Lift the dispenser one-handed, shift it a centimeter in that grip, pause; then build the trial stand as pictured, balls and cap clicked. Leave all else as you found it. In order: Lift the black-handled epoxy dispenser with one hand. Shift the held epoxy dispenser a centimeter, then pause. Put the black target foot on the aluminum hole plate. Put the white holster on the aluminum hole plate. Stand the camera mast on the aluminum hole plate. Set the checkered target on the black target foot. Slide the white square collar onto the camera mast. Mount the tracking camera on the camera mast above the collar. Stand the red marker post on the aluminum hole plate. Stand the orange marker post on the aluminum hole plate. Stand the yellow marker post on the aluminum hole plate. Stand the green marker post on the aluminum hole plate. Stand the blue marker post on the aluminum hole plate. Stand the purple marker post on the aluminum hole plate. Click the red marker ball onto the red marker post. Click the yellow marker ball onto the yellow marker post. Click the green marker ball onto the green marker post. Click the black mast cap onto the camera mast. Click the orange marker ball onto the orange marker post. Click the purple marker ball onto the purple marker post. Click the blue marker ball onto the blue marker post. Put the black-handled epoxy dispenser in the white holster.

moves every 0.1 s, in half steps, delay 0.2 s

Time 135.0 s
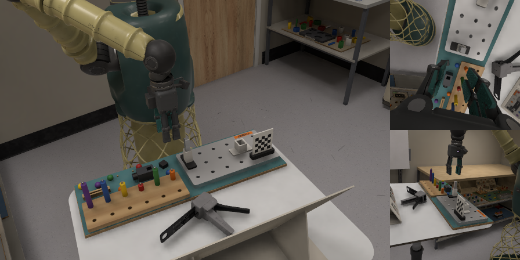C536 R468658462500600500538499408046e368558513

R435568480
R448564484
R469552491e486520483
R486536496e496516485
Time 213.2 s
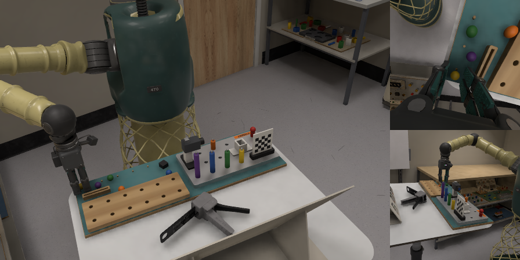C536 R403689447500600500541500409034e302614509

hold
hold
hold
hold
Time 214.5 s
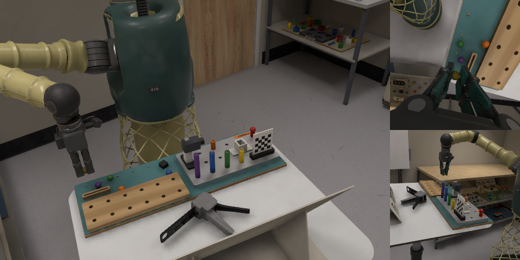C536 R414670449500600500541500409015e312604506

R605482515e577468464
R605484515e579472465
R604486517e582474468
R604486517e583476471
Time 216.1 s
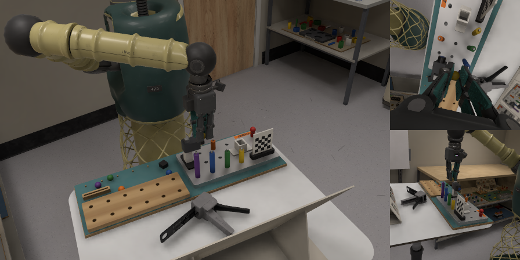C536 R503655462499600500540501409015e390587487

R588526513e581516500
R568542510e561522496
R539546506e536522494
R514544502499500497500e512518492
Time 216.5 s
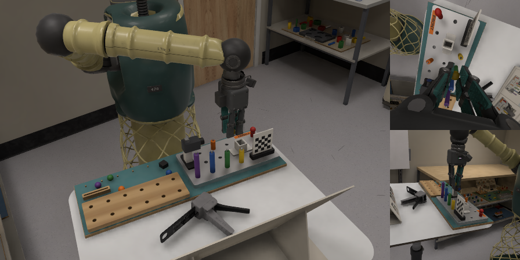C536 R523658465499600500541501409015e408590487

R502534501e499512493
R498522499e498508495
R500512500e499504497
Re500502500
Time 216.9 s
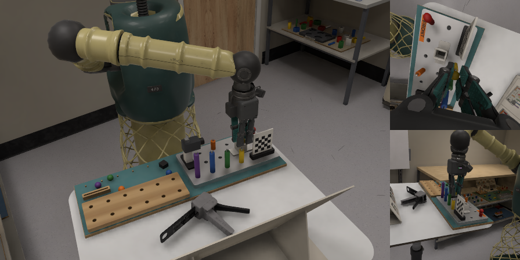C536 R527667465500600500541500409015e410593485

hold
R499498502
hold
hold
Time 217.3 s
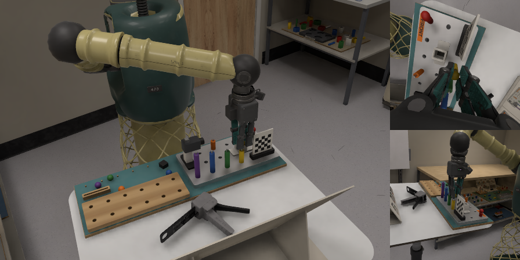C536 R527668465500600500541500409015e410593485

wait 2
R499500502
hold
R500500500
hold
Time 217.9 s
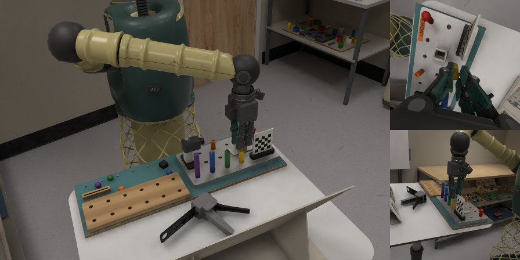C536 R527668465500600500541500409015e410593485

R500502500
R499508497497502501500
R499512497
R500512500
R500514500
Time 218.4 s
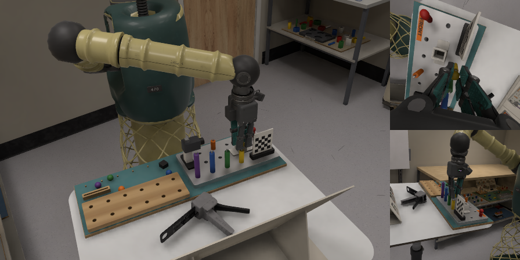C536 R527669465500600499540499408015e410593486

R500516500
R500518500
R500520500e497514492
R500520500
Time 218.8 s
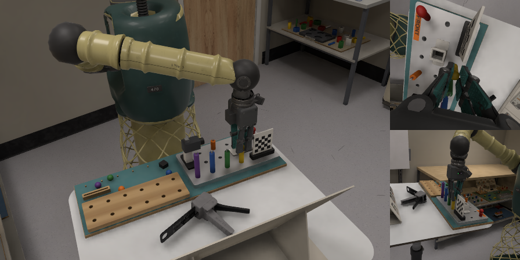C536 R527672465500600499540499408015e411594485

R500520500500500500500
hold
hold
R501510498
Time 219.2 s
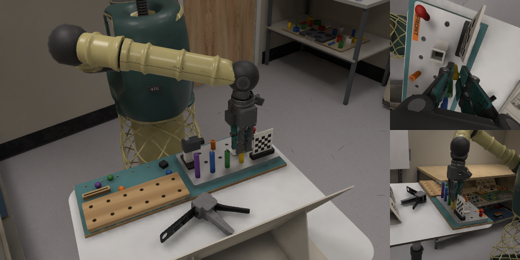C536 R527672465500600498540498408015e410595485

R501502498502500501512
hold
R500500500
hold
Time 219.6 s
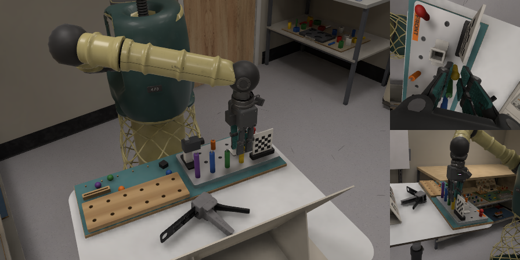C536 R527673465500600499540499408028e410595485

hold
R500498500
hold
hold
hold
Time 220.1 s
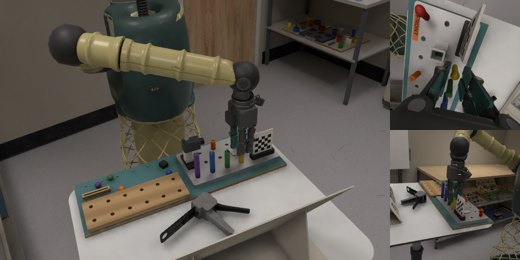C536 R527672465500600499540499408028e410594485

R500482500
R497460501
R488438501e484474511
R474426500500500500506e471472511
R448432495e446470509
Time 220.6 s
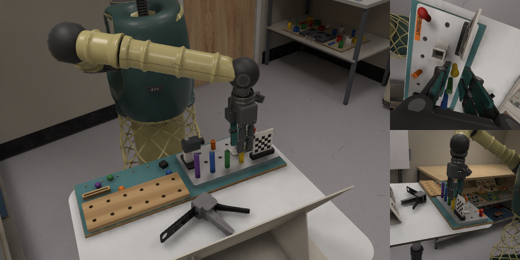C536 R526667465500600499540499408028e409591486

R420450493e423476506
R404474491e408484501
R397496490e404494500
R397508490e402500501
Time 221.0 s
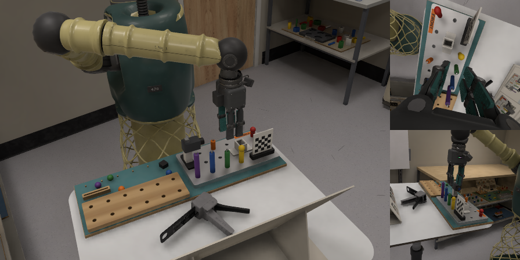C536 R513654464500600498540498408033e393586488

R397512490e404506504
R395514491e404508506
R395514491e405510508
R397514490e406512511
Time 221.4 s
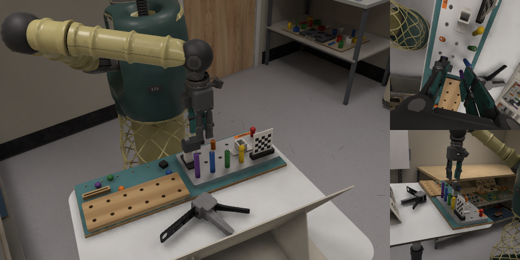C536 R491656462500600498540498408033e371586489

R397514490501500503500e407516514
R397514490e407518518
R397512490e409518523
R397512492e410520526
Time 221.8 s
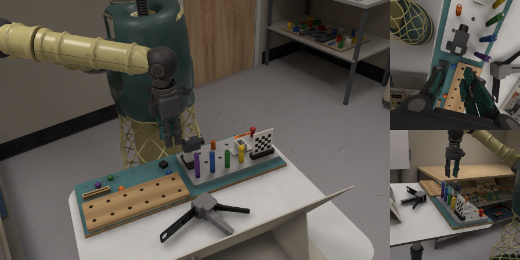C536 R468659460500600499540499408034e351590492

R397512492e412522527
R397516490502500501500e413526530
R400524489e417532529
R408540490e425536526
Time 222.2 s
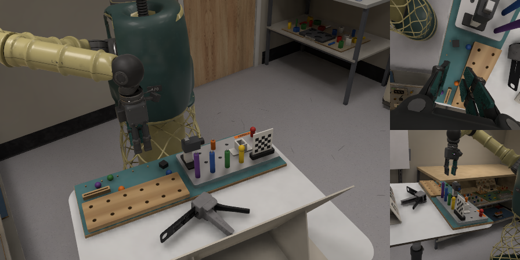C536 R446662458500600499540499408033e331595498

R421554492e436538522
R441566494501500503500e456538511
R464566497e475532502
R483554499e488522497
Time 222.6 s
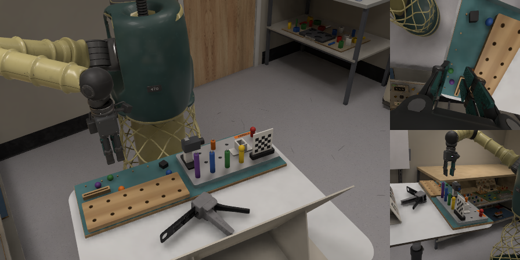C536 R427671456500600500540500408033e317603503

R496538500e495514496
R500516500
hold
R502500501
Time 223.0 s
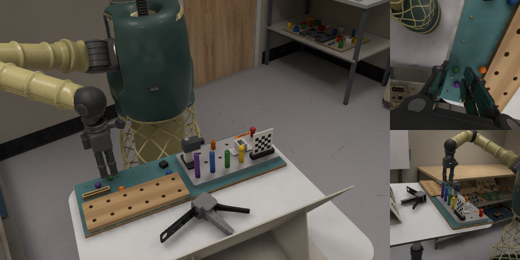C536 R423682456499600500540500408034e315607502

R502500501
hold
hold
R503516499
R503532497
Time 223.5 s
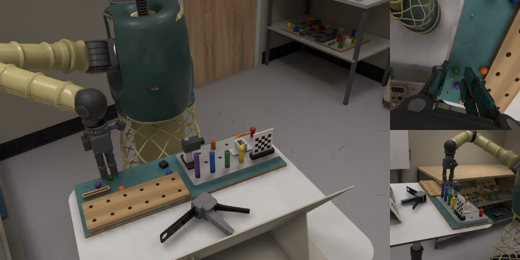C536 R423682456499600500540500408033e315607502

R503534497
R501524498
R499510502
R501502503
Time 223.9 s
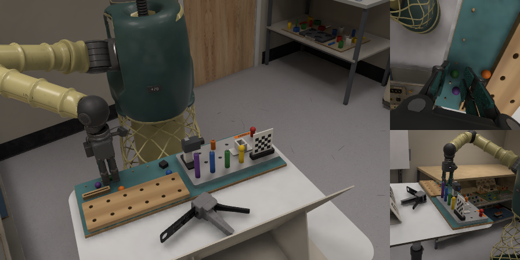C536 R424688455499600500540501408033e316608501

hold
R502500501500500500474
hold
hold
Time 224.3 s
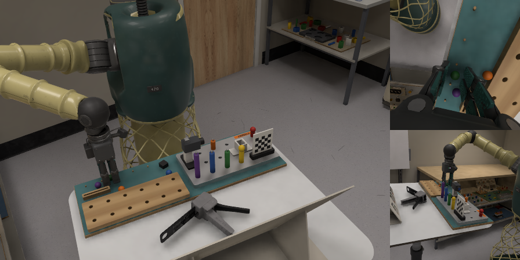C536 R424689455499600500540500408031e316608501

hold
hold
hold
R503476499e497500503
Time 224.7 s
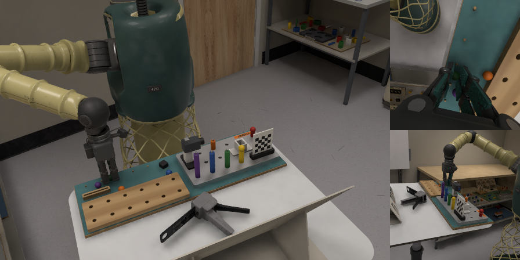C536 R424689455499600500540500408015e316608501

R509452500
R530434502
R555428504
R576436505e560462478
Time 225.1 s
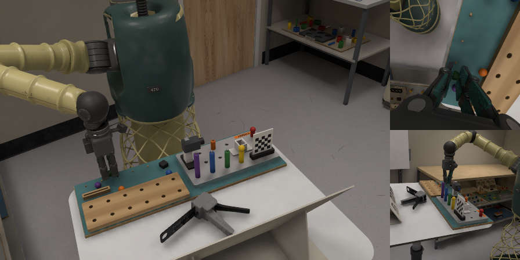C536 R426680455500600500540500408015e318605501

R590448504e569468471
R598462506e581468470
R602470507e585470472
R604472506e586474474
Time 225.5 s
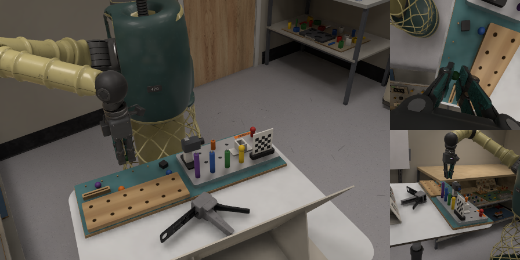C536 R444668456499600500540501408015e333597495

R602472506499500497500e587476477
R601472505e588478479
R602472507e590478483
R602474507e592482485
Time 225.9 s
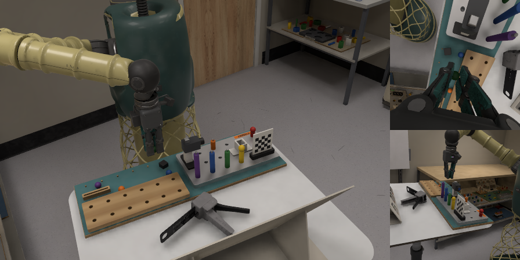C536 R467662457499600500540500408015e353591490

R602474507e593484488
R602472507e593486493
R602474506498500499500e594488495
R602480506e596492496
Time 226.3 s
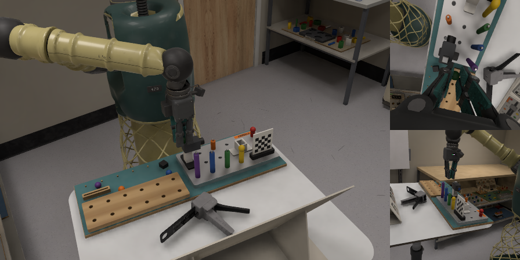C536 R488656459499600500540500408015e373588487

R602490507e595498498
R589514506e582510497
R570536504e566518494
R540544502e537520490
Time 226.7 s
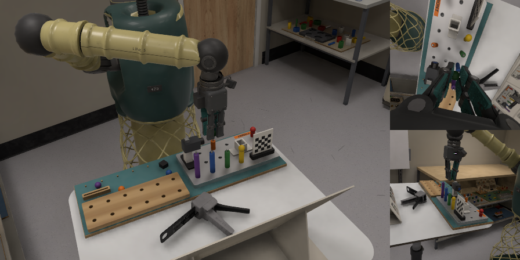C536 R510655460499600500540500408015e394588487

R515542500
R502534501
R500524500
R500512500
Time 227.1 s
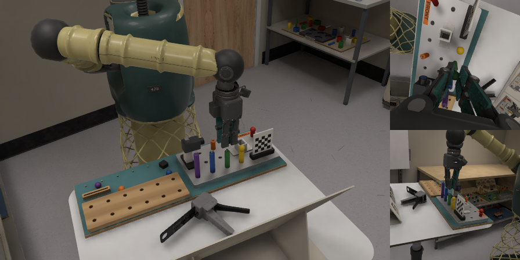C536 R515663460500600499540500408015e399591485

hold
hold
hold
R500504500
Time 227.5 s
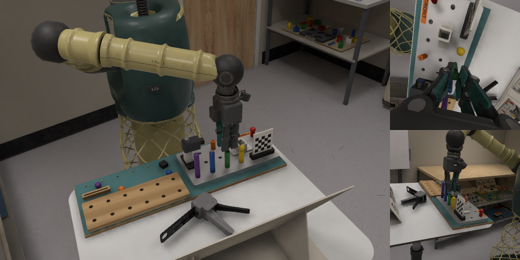C536 R515665460500600499540499408015e399592485

R498508499500498500500
R498512499
R498512499
R500514500
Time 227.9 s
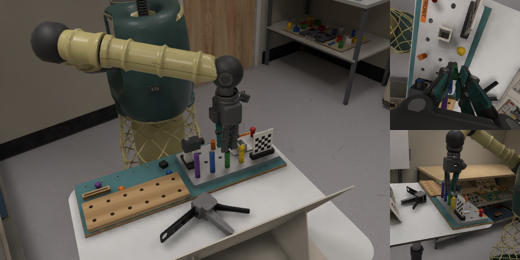C536 R515666460500600499540500409015e399592484

R500516500
R499520502e499514493
R499518502
R500520500
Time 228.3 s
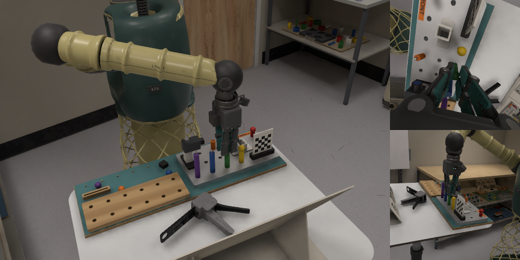C536 R515669460500600499540499409015e399593484

hold
hold
R500510500
R500502500500500500513
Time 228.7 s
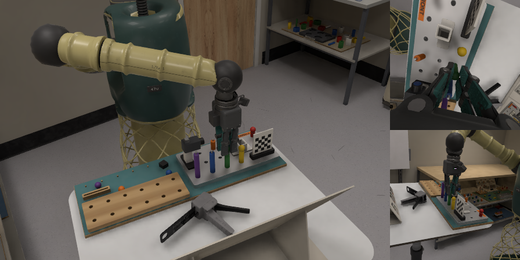C536 R515669460500600499540499408015e399594483

hold
hold
hold
R500498500
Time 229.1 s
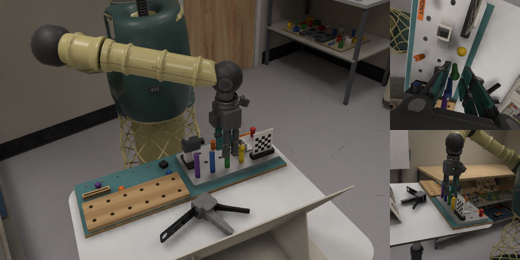C536 R515669460500600499540499408028e399594484

hold
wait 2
R500480500
R497460501500502500500
R481448505500514500500e479474513
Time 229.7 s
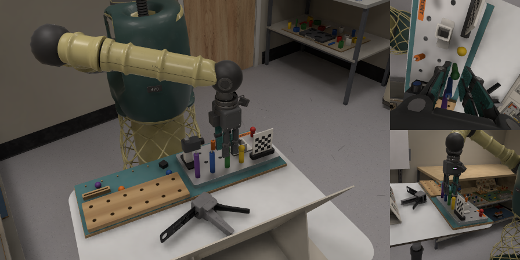C536 R515669460500600499540499408028e399593484

R464446506500526500509e463470514
R451458507500532500500
R446472509500536500500
R445484511502538501500
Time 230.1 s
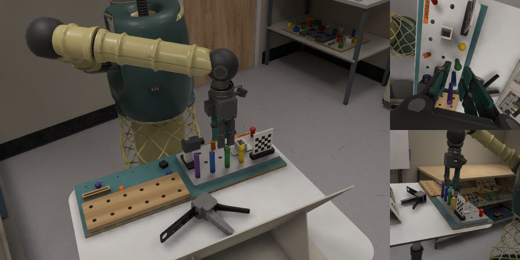C536 R510658461500600499528499404035e392586487

R446486509502538501500e450478515
R447490507502538501500
R444494508502538501500
R444496508500538500500
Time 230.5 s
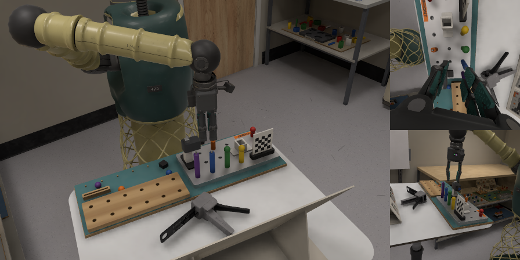C536 R498655463500600499500499400037e381581491

R446494509500538500500e452482520
R446496509502536501500e453486519
R444500508502536501500e454484519
R446504509502538501500e455482522
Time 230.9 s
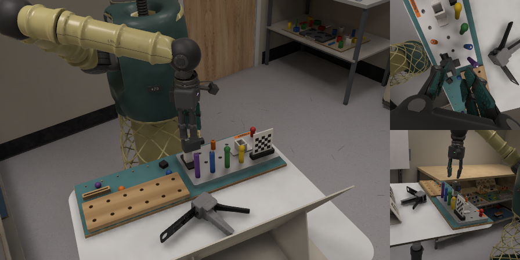C536 R486654465500600499472500404037e370576496

R446508509499538502500e458486521
R446520509499538502500
R447532507500536500500
R453556508502532501500
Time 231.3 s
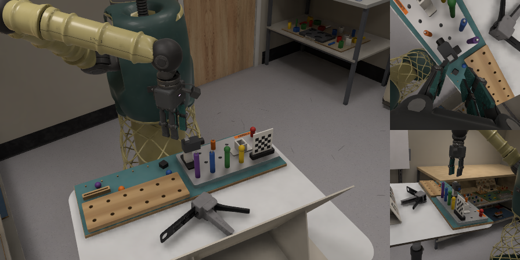C536 R474655467500600499446500416037e360573500

R463578505502526501500e481516494
R481586503500514500500e495524482
R494580499500504500500e505526478
R499562502e511520481
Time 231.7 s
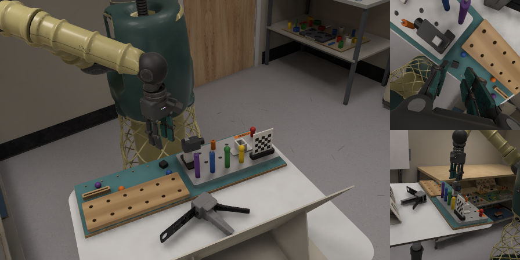C536 R465669468500600500429500429037e356576500

R501542503e508514486
R502520501
hold
R500498500
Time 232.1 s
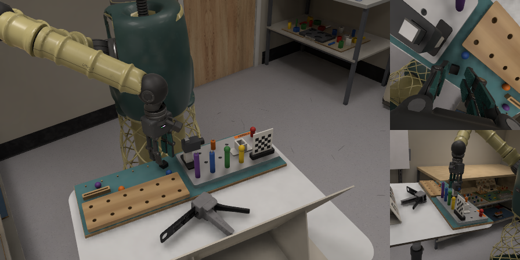C536 R465681468500600500429500430037e358579497

hold
R500502500
R502516501500502500500
R503528503499504502500
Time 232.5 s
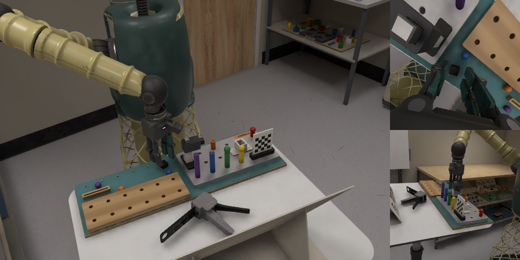C536 R464681468500600500429500430037e357579497

R503528503
R501522503
R499512502
hold
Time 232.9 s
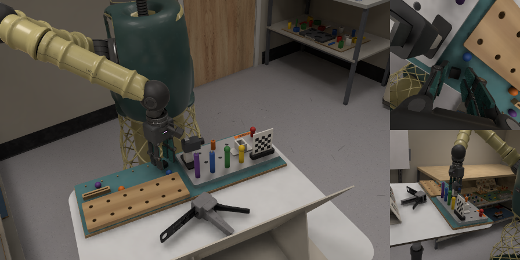C536 R465686468499600500428499431037e360579496

hold
R500500500500500500472
R500500500
hold
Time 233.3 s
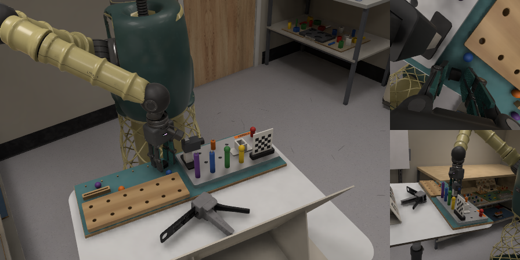C536 R465687468499600500428499431037e360580495

hold
hold
hold
R500478500e492500503
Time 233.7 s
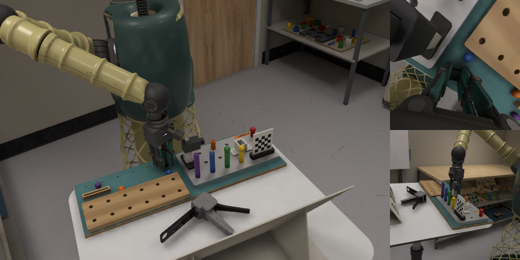C536 R465688468499600500428499431022e360580495

R502454501
R504430500
R509414500500504500500e494470524
R522406499500510500500e505468524
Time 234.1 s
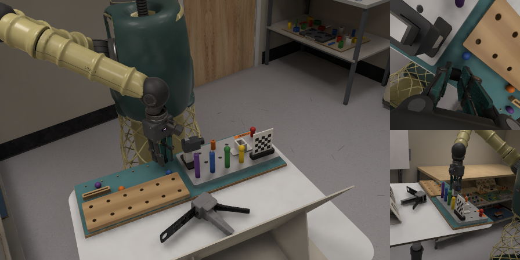C536 R465679468499600500428499431022e358577498

R536410498502518501500e525464522
R554428497502526501500e549466517
R564448498500532500500e560468513
R567468497498534499500e566474509
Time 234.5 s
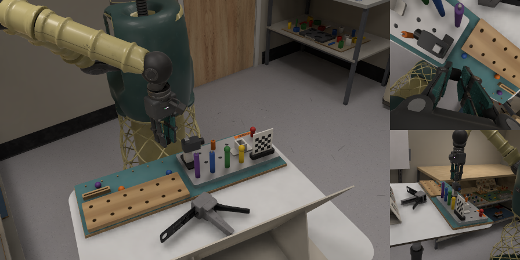C536 R472660468500600501419500441022e363570503

R563480497498530499500e563480506
R541500501500520500500
R520516500500510500500
R504516500
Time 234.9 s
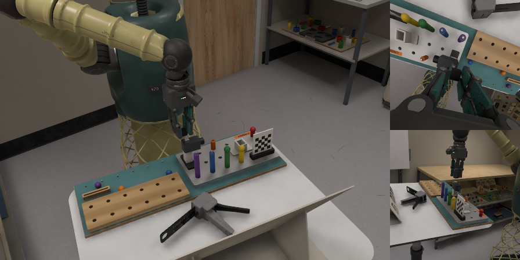C536 R484656467499600500409499459022e376565504

R500506500
hold
hold
R500504500
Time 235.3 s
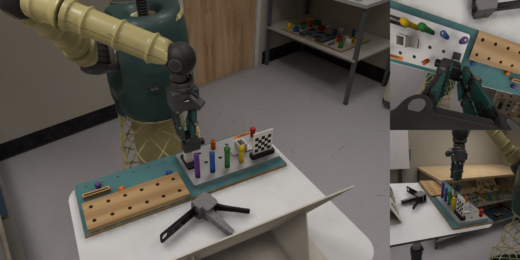C536 R485658467499600500408500460022e377566504

R499510502501502498500
R499512502
R500512500
R500514500
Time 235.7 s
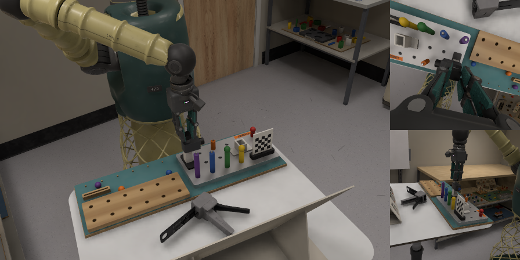C536 R485659467500600501408500461022e377566503

R500518500
R500520500
R502518501e501508492
R502516501e501510492
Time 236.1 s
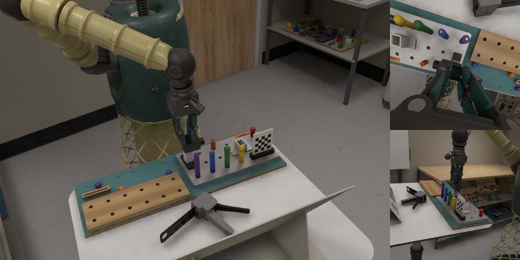C536 R485662467500600501408500461022e377567502

hold
hold
hold
R500508500
